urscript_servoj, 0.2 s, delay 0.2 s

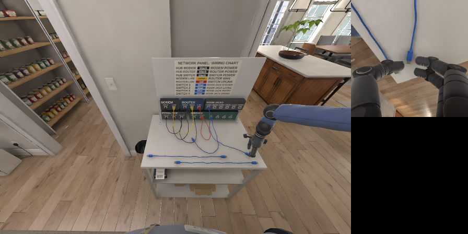R joints 97 68 -123 107 -68 -7 156, 603 -556 47, -5 -7 -100, 88 -48 -1, 22, tips 0 -23 158, 15 22 160, -15 22 160. Torso joints 852. Base. Head 0 42. Camera 139 -10 815, 74 0 -67, 0 -100 -1
servoj([1.6843, 1.1884, -2.1543, 1.8638, -1.1836, -0.1280, 2.7224])
rq_move(218)
set_thumb([0.000, -0.023, 0.158])
set_index([0.015, 0.022, 0.160])
set_middle([-0.015, 0.022, 0.160])
set_torso([0.852])
set_base([0.000, 0.000, 0.0000])
set_head([0.0002, 0.7343])

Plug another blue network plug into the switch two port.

servoj([1.5867, 1.1599, -2.0988, 1.8340, -1.1521, -0.1610, 2.7569])
set_thumb([0.000, -0.023, 0.159])
set_middle([-0.015, 0.021, 0.160])
set_torso([0.854])
set_base([0.000, 0.000, -0.0001])
set_head([0.0021, 0.7326])
